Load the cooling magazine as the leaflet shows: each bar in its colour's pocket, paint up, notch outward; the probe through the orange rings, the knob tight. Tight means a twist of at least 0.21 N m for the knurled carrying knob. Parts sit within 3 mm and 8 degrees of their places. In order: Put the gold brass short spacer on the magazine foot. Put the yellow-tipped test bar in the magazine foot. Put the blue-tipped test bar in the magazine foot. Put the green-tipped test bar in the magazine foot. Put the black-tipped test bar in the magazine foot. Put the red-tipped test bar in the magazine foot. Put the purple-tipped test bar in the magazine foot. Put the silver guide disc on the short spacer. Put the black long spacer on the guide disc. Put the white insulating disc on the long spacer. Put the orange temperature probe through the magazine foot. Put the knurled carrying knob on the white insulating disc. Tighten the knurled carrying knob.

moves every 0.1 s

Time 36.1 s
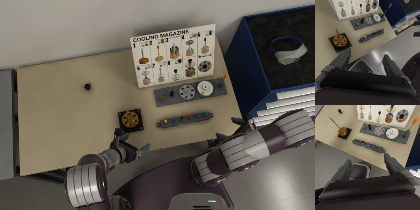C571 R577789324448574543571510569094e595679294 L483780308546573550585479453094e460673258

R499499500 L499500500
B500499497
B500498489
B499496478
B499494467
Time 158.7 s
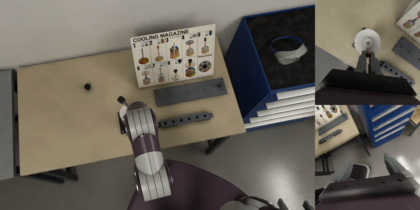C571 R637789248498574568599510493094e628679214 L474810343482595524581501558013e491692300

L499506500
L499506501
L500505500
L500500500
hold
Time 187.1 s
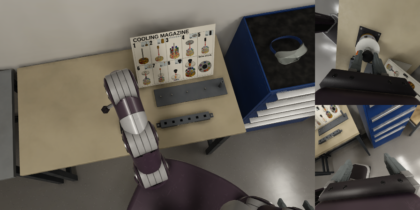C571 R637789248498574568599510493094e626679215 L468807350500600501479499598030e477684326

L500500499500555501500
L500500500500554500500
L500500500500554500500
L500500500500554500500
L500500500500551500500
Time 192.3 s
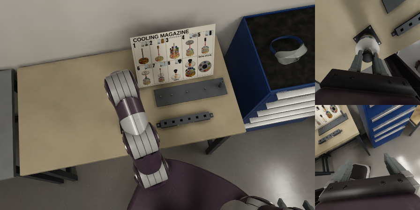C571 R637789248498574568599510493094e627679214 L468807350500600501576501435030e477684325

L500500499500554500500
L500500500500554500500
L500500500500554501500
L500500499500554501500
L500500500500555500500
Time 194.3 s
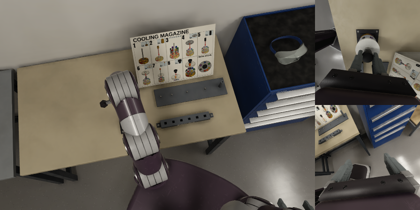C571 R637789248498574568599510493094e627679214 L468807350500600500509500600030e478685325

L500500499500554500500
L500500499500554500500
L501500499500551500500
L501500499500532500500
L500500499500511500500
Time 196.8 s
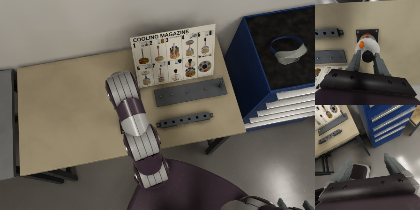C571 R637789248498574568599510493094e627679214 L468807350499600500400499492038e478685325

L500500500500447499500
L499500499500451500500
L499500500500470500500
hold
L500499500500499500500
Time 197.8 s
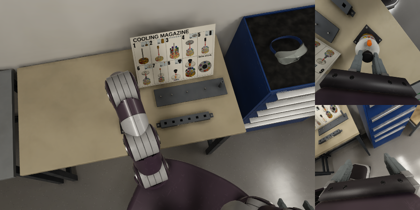C571 R637789248498574568599510493094e627679214 L468807349500600500425500434030e478685325

L500500500500515500500
L500500500500531500500
L500500500500546500500
L500500500500553500500
L500500500500554500500
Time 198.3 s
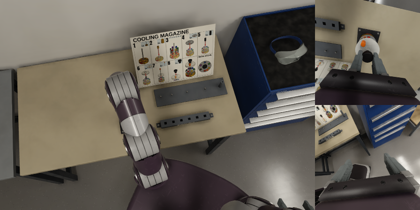C571 R637789248498574568599510493094e627679214 L468807349500600500400500492030e478685325

L500500500500554500500
L500500500500554500500
L501500500500554500500
L501500500500551500500
L501500500500539500500
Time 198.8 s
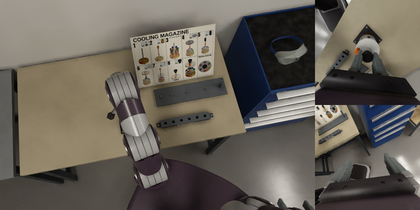C571 R637789248498574568599510493094e627679214 L468807350499600500439499579030e478685325

L500500500500526500500
L500500500500493500500
hold
hold
hold
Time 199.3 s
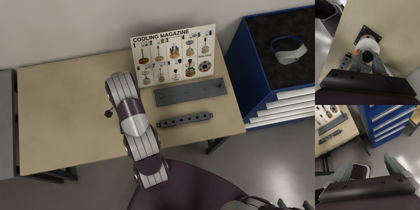C571 R637789248498574568599510493094e627679214 L468807350499600500445499583030e478685325

hold
L501499500500511500500
L501499500500522500500
L501500500500526500500
L500500500500525500500
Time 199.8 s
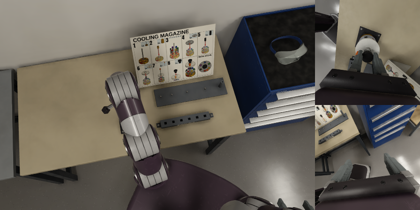C571 R637789248498574568599510493094e627679214 L468807350499600500471499596030e478685325

L500500500500523500500
L500499500500520500500
L500499500500517500500
L500500500500514500500
L500500500500511500500
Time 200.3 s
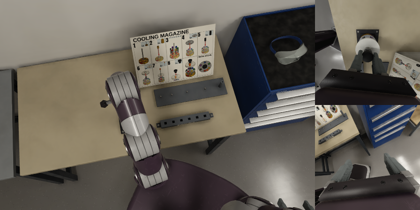C571 R637789248498574568599510493094e627679214 L468807349499600500501500600030e478685325

L500500500500509500500
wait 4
L499500501
hold
hold
L499500501500501500518
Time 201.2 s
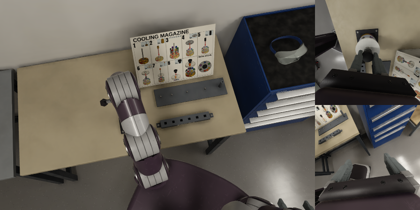C571 R637789248498574568599510493094e627679214 L468807349499600500506500600030e478685325

hold
hold
hold
L500493499500500500506
L500482499
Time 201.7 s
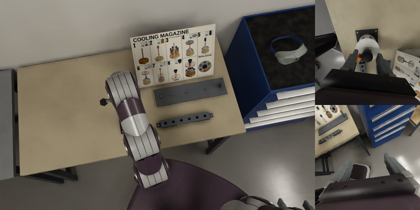C571 R637789248498574568599510493094e627679214 L468806350499600500507500600054e478684324

L502470496500500500514
L504461489
L507461482500500500509
L509469476
L508479477499500499503
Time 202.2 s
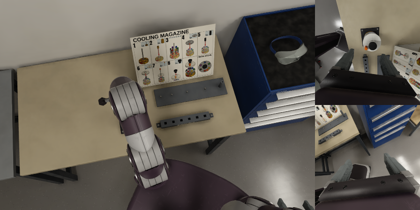C571 R637789248498574568599510493094e627679214 L471788343499600501507499600077e484671309

L506488483
L503494490
hold
L500499500
hold
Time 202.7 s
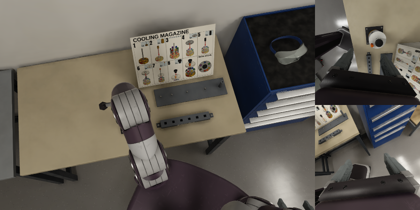C571 R637789248498574568599510493094e627679214 L472785338500600500507500600080e486668304

hold
hold
hold
hold
hold
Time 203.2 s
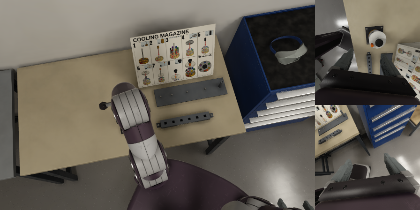C571 R637789248498574568599510493094e627679214 L472785338500600500507500600080e486668304

hold
hold
hold
hold
hold
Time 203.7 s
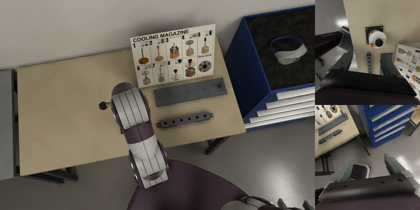C571 R637789248498574568599510493094e627679214 L472785338500600500507500600080e486668304

done
